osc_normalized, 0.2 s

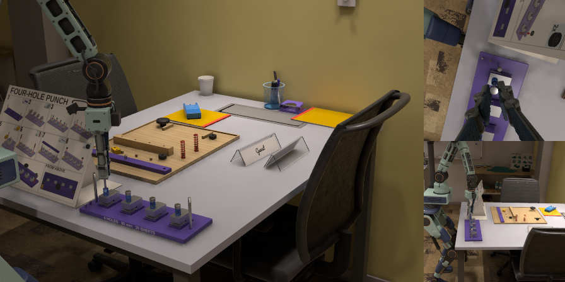R 306 -182 120, -2 0 -100, 80 60 -2, 14. Base. Camera -712 -1403 762, 72 60 -34, 63 -78 -2

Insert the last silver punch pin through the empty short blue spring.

[0.000, 0.000, -0.027, 0.000, 0.000, 0.000, 0.88, 0.000, 0.000, 0.000]
